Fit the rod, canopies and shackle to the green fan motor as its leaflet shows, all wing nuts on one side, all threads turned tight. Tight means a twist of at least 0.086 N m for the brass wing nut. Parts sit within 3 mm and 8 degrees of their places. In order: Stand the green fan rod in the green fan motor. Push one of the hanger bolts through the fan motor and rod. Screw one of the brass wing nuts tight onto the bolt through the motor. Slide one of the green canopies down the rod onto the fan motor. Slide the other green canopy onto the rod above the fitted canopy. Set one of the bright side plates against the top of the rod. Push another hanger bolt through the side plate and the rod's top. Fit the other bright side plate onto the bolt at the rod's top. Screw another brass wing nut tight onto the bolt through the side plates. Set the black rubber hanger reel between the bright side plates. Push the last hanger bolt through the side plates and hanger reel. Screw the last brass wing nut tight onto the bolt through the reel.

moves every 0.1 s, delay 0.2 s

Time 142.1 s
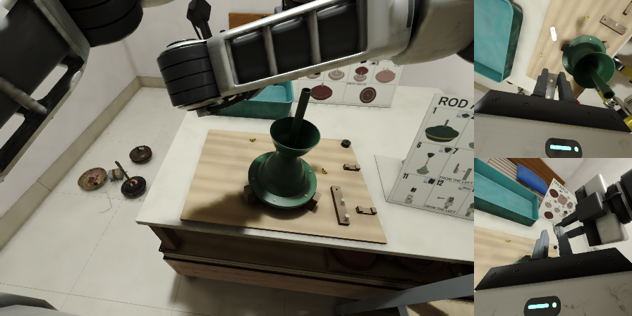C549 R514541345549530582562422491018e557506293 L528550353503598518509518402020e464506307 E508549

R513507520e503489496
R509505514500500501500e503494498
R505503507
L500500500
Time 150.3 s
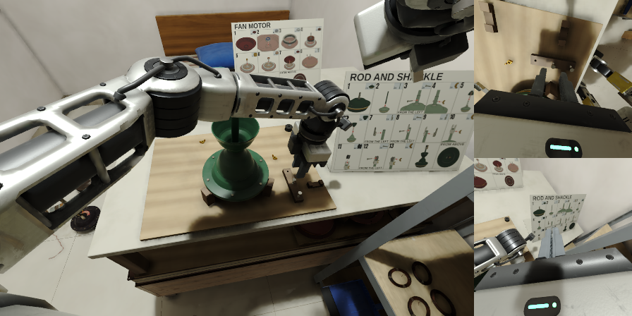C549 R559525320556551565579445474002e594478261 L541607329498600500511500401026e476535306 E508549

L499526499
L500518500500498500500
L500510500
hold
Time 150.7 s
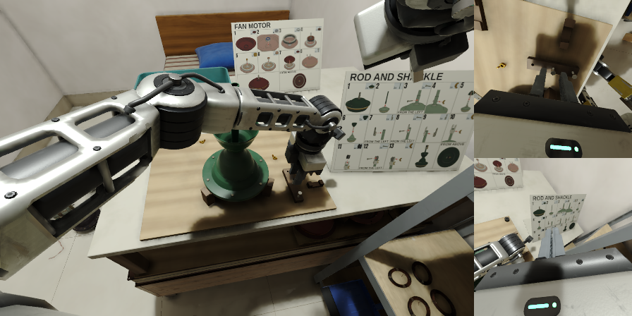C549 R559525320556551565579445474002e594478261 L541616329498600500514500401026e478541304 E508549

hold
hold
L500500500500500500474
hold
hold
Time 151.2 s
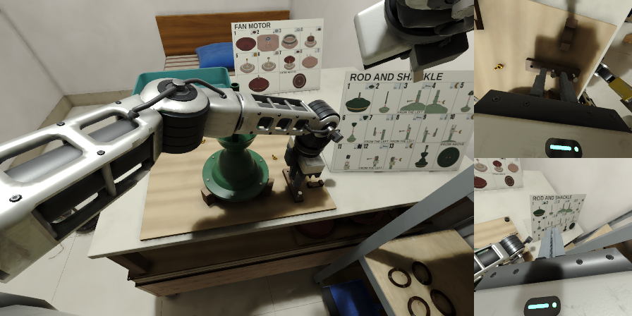C549 R559525320556551565579445474002e594478261 L541617329498600500515500401026e478541304 E508549

hold
L500493499500500499500
L499480497
L496472491500500496500
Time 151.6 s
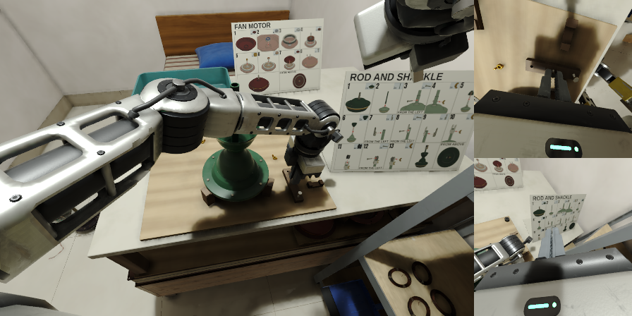C549 R559525320556551565579445474002e594478261 L541616329498600500515500401009e477541305 E508549

L492470481501501492500
L489470473501501489500
L487469468501501488500
L487468466501501487500
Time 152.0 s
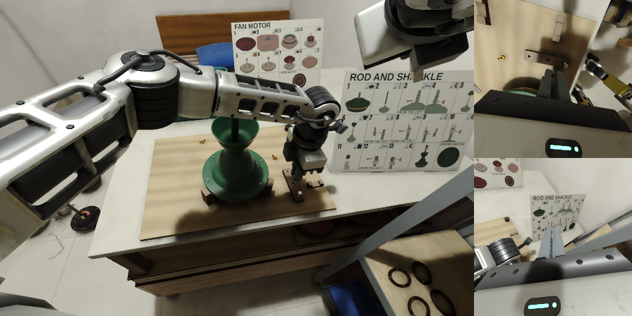C549 R559525320556551565580445474002e594478261 L538604322509600501514500401009e464532311 E508549

L486468465501501486500
L485467466501501485500
L483466469501501484500
L481466473501501484500
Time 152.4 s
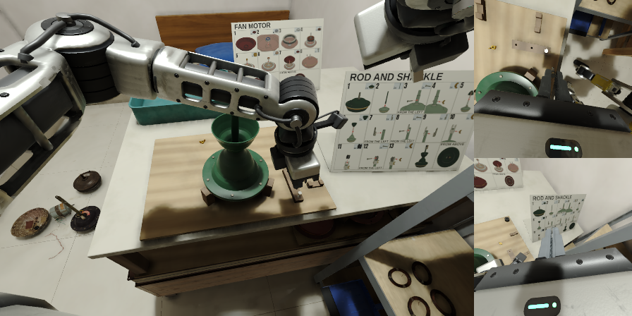C549 R559525320556551565580445474002e594478261 L533592309527596503513500401009e450526313 E508549

L479468481501501483500
L477470489501501483500
L475473499501501482500e443502481
Re500500500 L474476507501502482500
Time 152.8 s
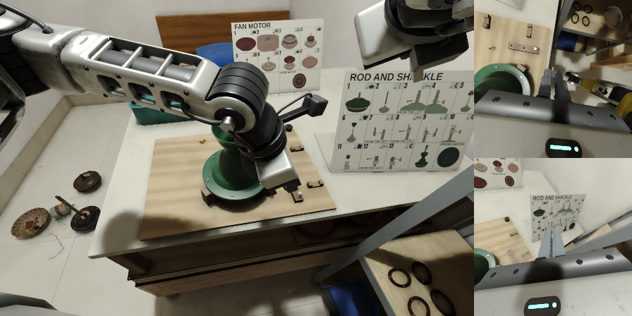C549 R559525320556551565580445474002e594478261 L524577299550587505511499401009e430523312 E508549

L472479517501502483500
L470481525501502483500
L469484530501501483500
L468483533501501482500
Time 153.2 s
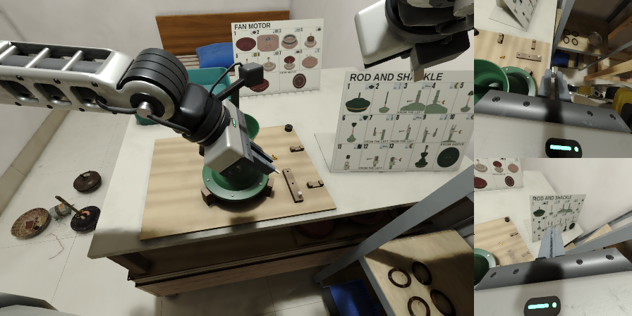C549 R559525320556551565580445474002e594478261 L513567304570571505509498400009e405525302 E508549

L468484534502502483500
L472486531502501485500
L484492518501501491500
hold
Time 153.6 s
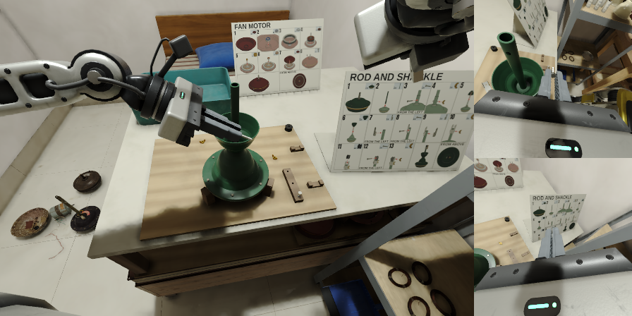C549 R559525320556551565580445474002e594478261 L499560318586551505507498400009e387532286 E508549

hold
hold
hold
hold
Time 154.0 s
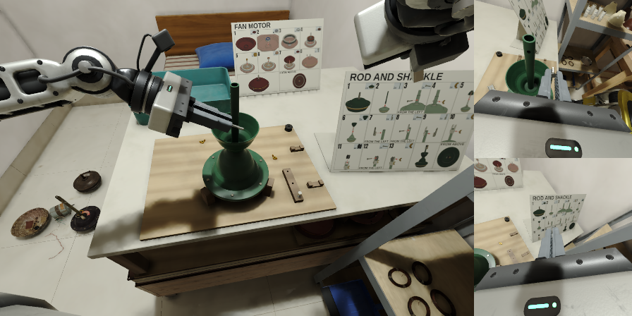C549 R559525320556551565579445474002e594478261 L497559321589546504506498400009e385534283 E508549

L501501499
L501501498
hold
hold
hold
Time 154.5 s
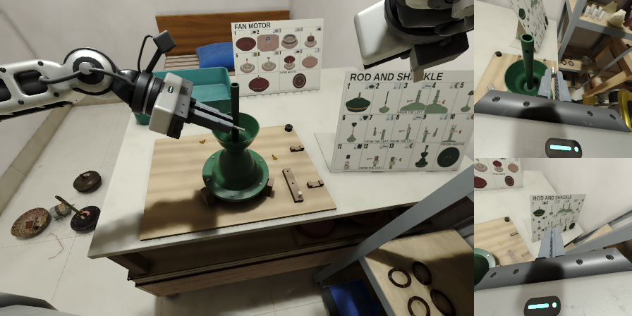C549 R559525320556551565579445474002e594478261 L497559320589546504506498400009e385534283 E508549

B500500508
B500500523
L499500500 B500500539
R498499501 B500500546
L499500500 B500500541
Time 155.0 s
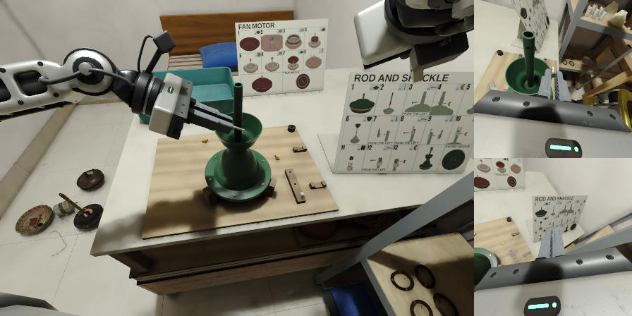C549 R559525320556551565580445474002e594478261 L497559320589546504506498400009e385534283 E508549

R500500500 B500500524
hold
R502501499 L502500500
hold
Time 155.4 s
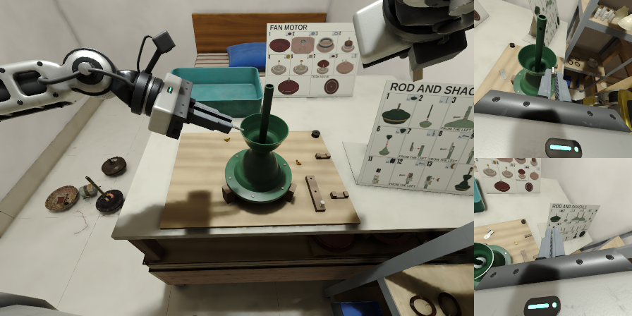C549 R559525320557551565579445474002e594478261 L497559320589546504506498400009e385534283 E508549

hold
hold
R478501501498498505500
R457502503495495511500
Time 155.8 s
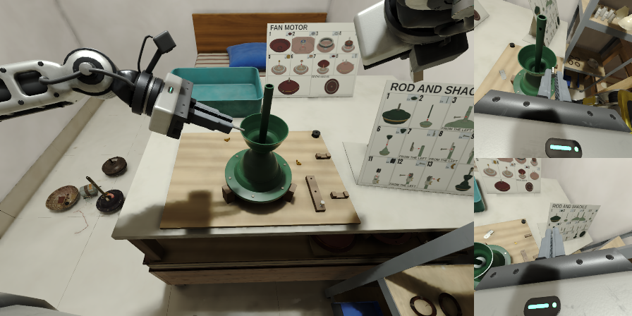C549 R559525320556551565580445474002e594478261 L497559320589546504506498400009e385534283 E508549

R447502503494494513500
R447502503494494513500
R448502503495494513500e476498514
R448503504495494514500e477500513 L500499501500500499500
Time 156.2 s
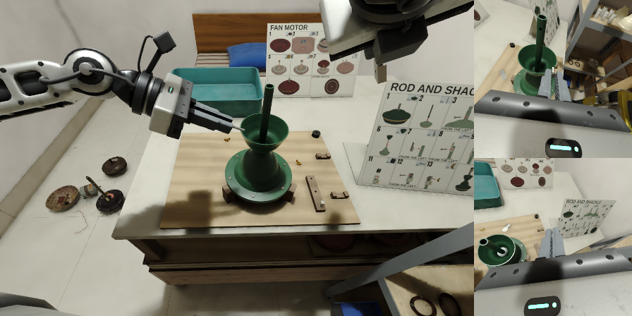C549 R545526321546561564587454481002e588478266 L497559320589546504506498400009e385534283 E508549

R448505505496493514500 L499496505500501494500
R449509508497493514500 L498492509501501488500
R454517513500493515500 L497489512502501485500
R461524517503494515500 L497488512502500484500
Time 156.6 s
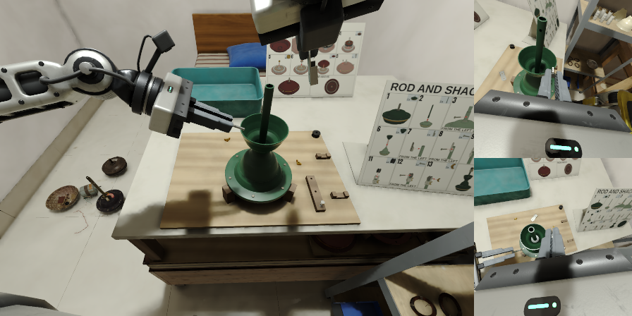C549 R522527323527573563596472492002e578478272 L497558321590543504505498400009e385535283 E508549

R474529521506495514500 L498489512501501484500
R487530521508496512500 L498489512501501484500
R502521515506497507500 L500489512502501484500
R513510507503499503500 L503489511502501485500
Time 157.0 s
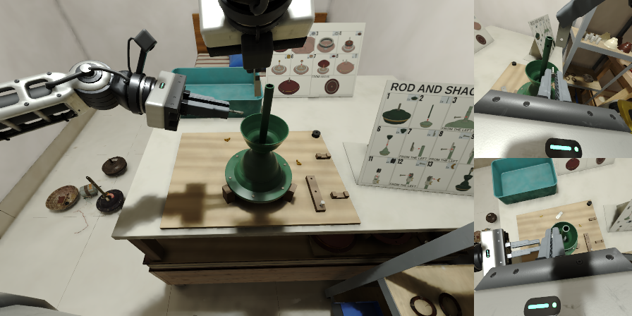C549 R506536330506574566600492500002e573485280 L496553326598522503504499400009e385542281 E508549

R511503502 L508493507501500490500
R505501500 L513497504
R501500500500500500500 L510499501500500499500
hold
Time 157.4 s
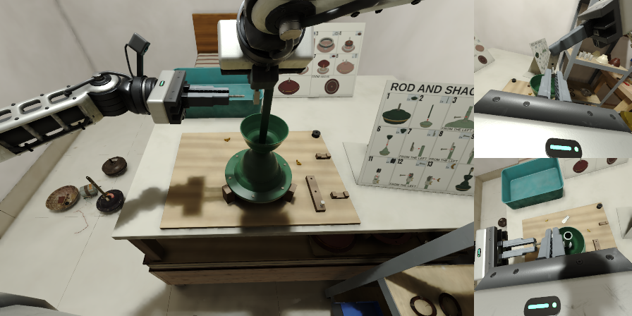C549 R508542334499571571600499502002e578490281 L497549331600502502502500400009e388551281 E508549

L500500500
hold
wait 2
R505500500e504497497
R509500501500499500500 L501500500
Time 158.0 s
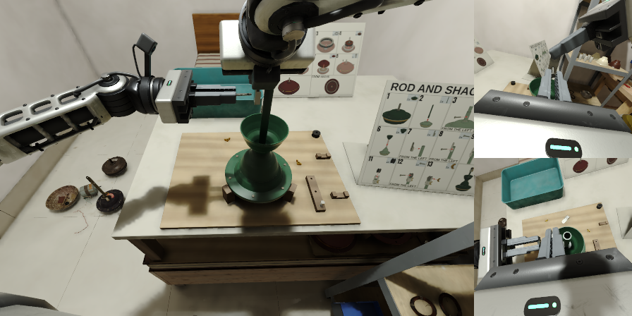C549 R508542334499571571600499502002e579490281 L499549331600501502502500400009e389552283 E508549

R510499501 L505500500500501500500
R507500500 L509500500500502501500
R504500500 L511500500500502501500
L510500500500502501500
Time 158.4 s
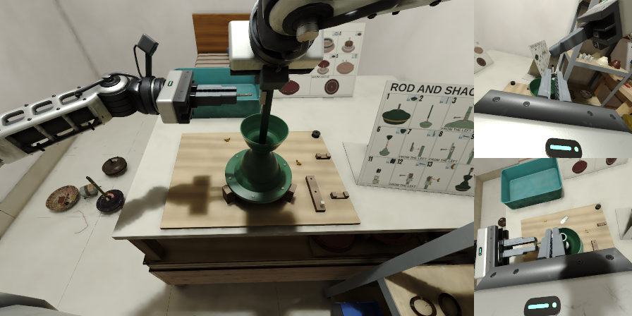C549 R511542334498571571600499503002e581490280 L500549331600501502502500400009e390552284 E508549

L506500501
hold
L500500500
hold
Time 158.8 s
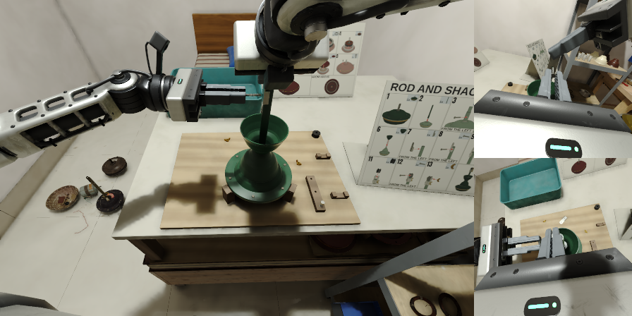C549 R512542334498571571600499503002e582490280 L504549331600502499499500400009e393552287 E508549

hold
R500500501499500500500 L500500500500498500500
L501500500500496500500
hold
hold
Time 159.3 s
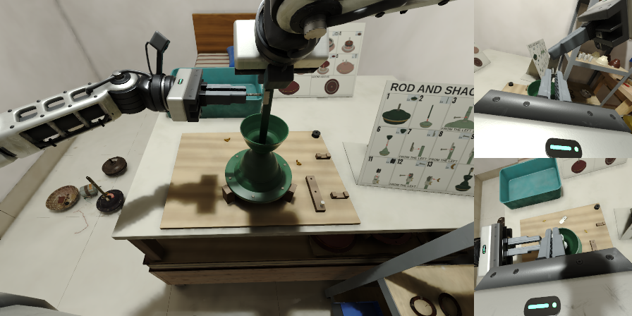C549 R512542334498571570600499503002e582490280 L504549331600502501501500400009e392552286 E508549

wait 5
R500499500500500501500 L500499501500500501500
hold
hold
hold
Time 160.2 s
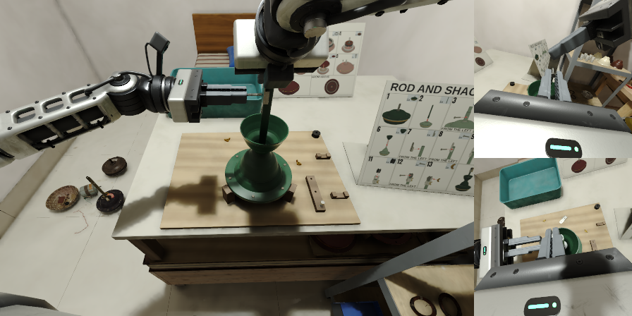C549 R512542334498571570600500503002e583490280 L504549331600503503503500400009e392551286 E508549

hold
L500501499500501500500
hold
L500500500
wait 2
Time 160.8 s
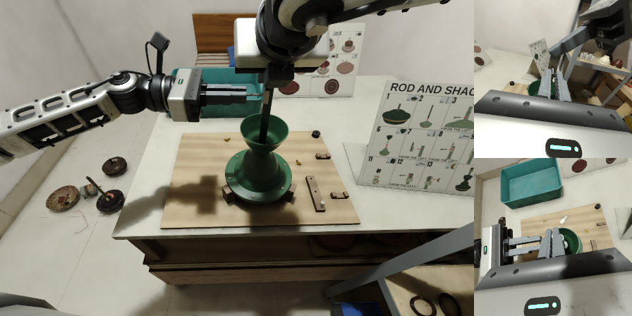C549 R512542334497571570600500503002e583490280 L504549331600503502502500400009e392551286 E508549

hold
L501500500
hold
L502500500
L503500500
L503500500
L503500500
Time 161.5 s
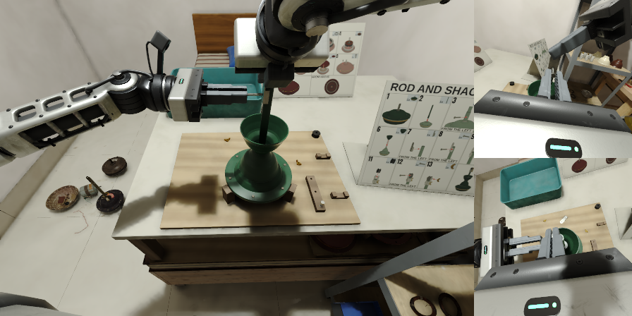C549 R512542334497571570600500503002e583490280 L505549331600503502502500400009e392551287 E508549

L504500500
L506500500
L506500500500500501500
R500500500 L507500500
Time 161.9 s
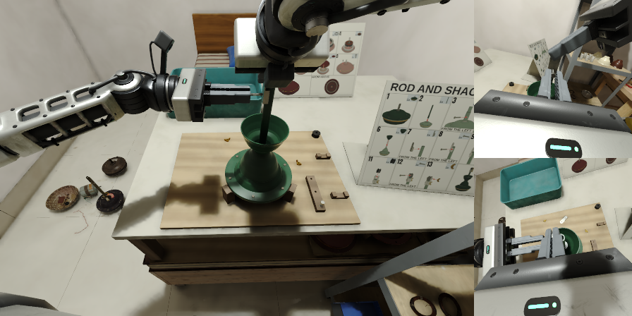C549 R512542334497571570600500503002e583490280 L506549331600503502502500400009e393552287 E508549

L506500500
L506500500
L506500501
L506500500
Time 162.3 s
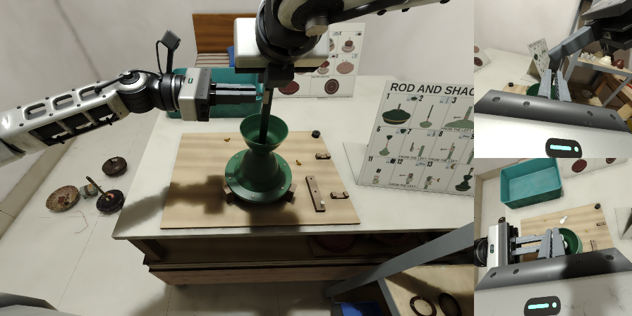C549 R512542334497571570600500503002e583490280 L509549331600504502502500400009e395551289 E508549

L506500500
L504500500
hold
hold
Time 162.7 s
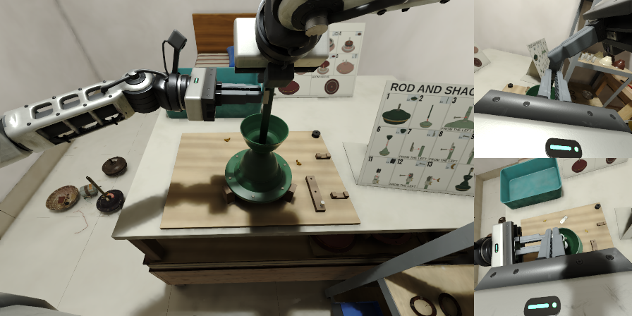C549 R512542334497571570600500503002e583490280 L511549331600504502502500400009e396552291 E508549

R500500500500500500511 L500500500500500500527
hold
hold
hold
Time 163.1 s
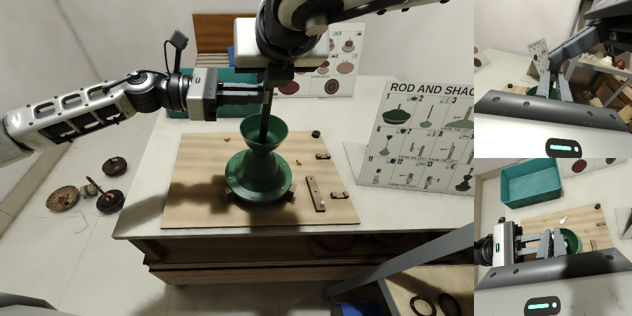C549 R512542334498571570600500503013e583490280 L512549331600504502502500400029e397552291 E508549

R500498500 L498500500
R500488500 L487500501
R500477500 L475502503499499501500
R500471499 L476510511498495506500
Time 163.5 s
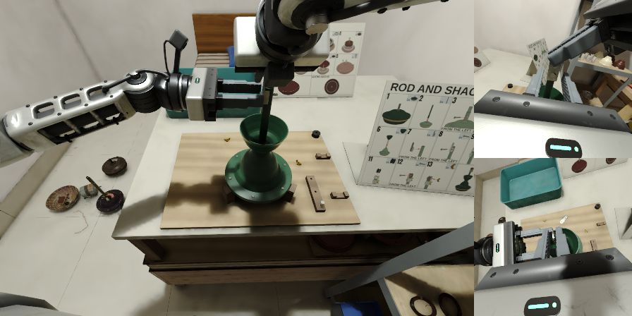C549 R512541334498571570600500503013e583490279 L511549331600504502502500400036e396552291 E508549

R499472500 L484520520496492512500e492480500
R500483501 L492524526494491514500e498477507
L494525528494490514500
R500500500 L496526527495490515500
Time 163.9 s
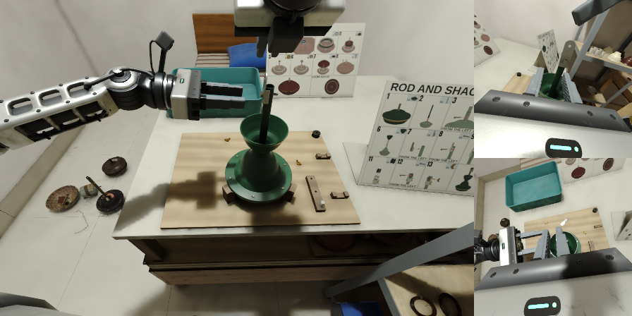C549 R512530334498571570600500503013e583486277 L502555337598516509510496401036e392547288 E508549

L497527526495491515500
L499527525494491515500
L501530525494490515500
L505531525495490515500
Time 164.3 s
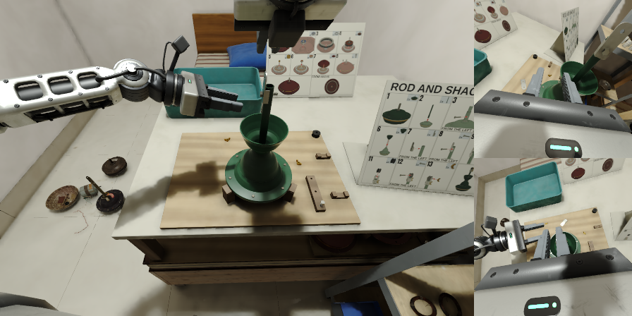C549 R512529334498571570600500503013e583486276 L501566349591537520525492403036e394538293 E508549

L508534523495491515500
L511536523494491515500
L514538522494491515500e545478524
L519540521495491515500e553482523
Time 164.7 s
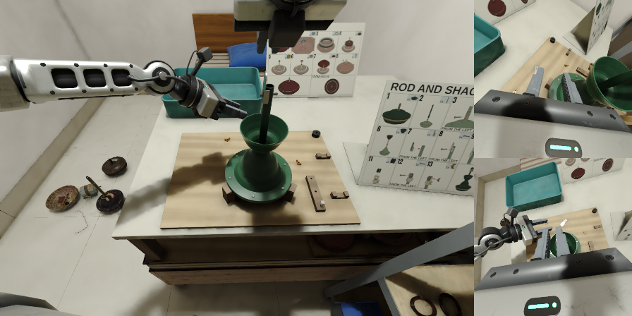C549 R512529334498571570600500503013e583486276 L503580359577558528540492409036e404529301 E508549

L522542520495491515500
L523543519495492515500
L523542518495492514500
L523541517495492513500
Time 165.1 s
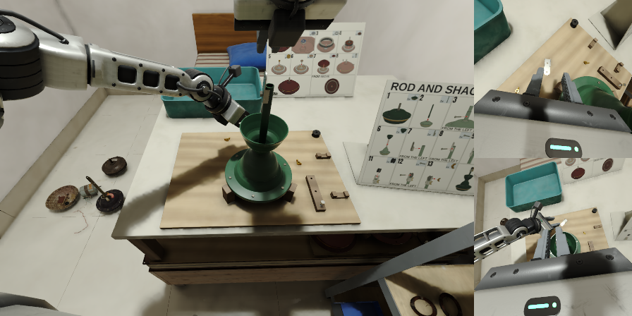C549 R512529334498571570600500503013e583486276 L512597368558575531552495415036e425523311 E508549

L522536514495493512500
L514523507
L505509501499499502500
hold
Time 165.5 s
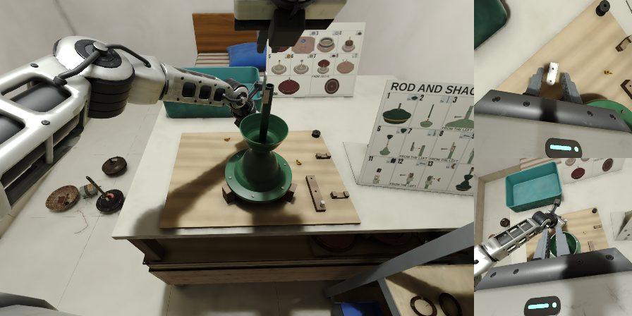C549 R512529334498571570600500503013e583486276 L521613375540586531561500421036e451532313 E508549

hold
hold
L500500500
L503506502
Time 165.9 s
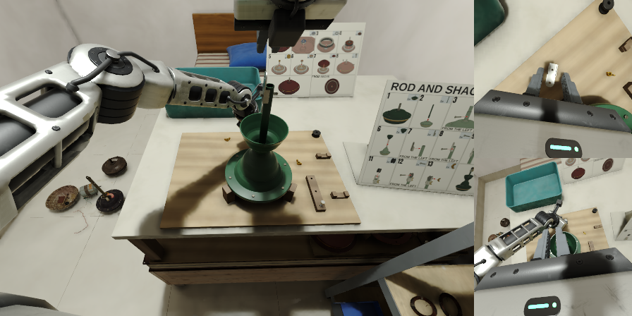C549 R512529334498571570600500503013e583486276 L521614375540586531561500421036e454534313 E508549

L508517506
L511524507
L510520507
L506512504500500500500
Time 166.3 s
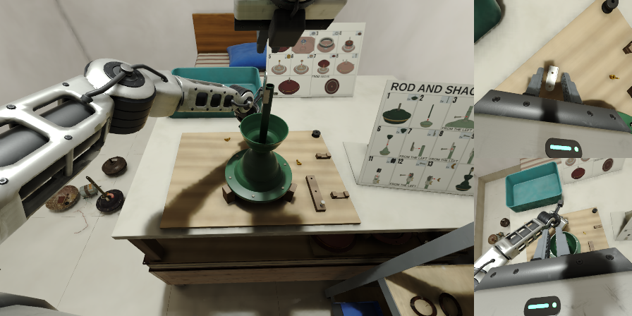C549 R512529334498571570600500503013e583486276 L524620377540587531561500421036e459542310 E508549

L502505501
hold
L500500501
hold
